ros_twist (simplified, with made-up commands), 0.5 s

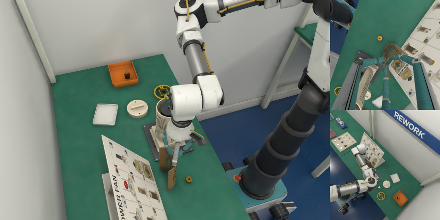R 508 11 168, 1 1 -100, 100 5 1, 16, tips 0 -3 199, 15 13 200, -16 13 200. Base. Camera 701 428 979, -20 -60 -78, -96 29 3

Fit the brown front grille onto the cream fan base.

twist: {linear: {x: -0.001, y: 0.000, z: 0.032}, angular: {x: 0.00, y: 0.00, z: 0.00}}
gripper: {position: 0.014}
thumb: {thumb_x: 0.000, thumb_y: 0.000, thumb_z: -0.002}
index: {index_x: 0.000, index_y: 0.000, index_z: 0.000}
middle: {middle_x: 0.000, middle_y: 0.000, middle_z: 0.000}
cmd_vel: {linear: {x: 0.000, y: 0.000}, angular: {z: 0.000}}
